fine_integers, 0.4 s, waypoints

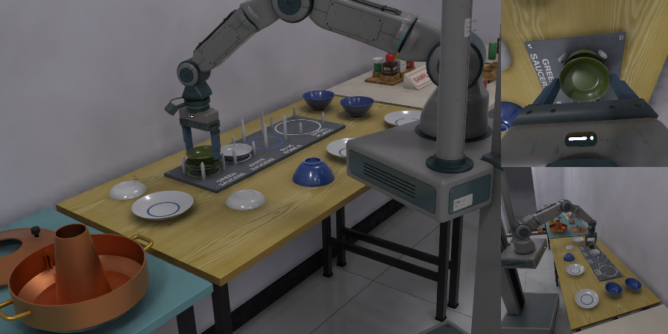R 592 386 71, 1 0 -100, 95 32 1, 97. Base. Camera -896 1017 679, 82 -43 -38, -49 -87 -8
59224,38570,7067,18303,25474,49,9673,0,0,0

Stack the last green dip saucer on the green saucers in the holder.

59224,38570,5667,18371,25444,131,8674,3,0,8
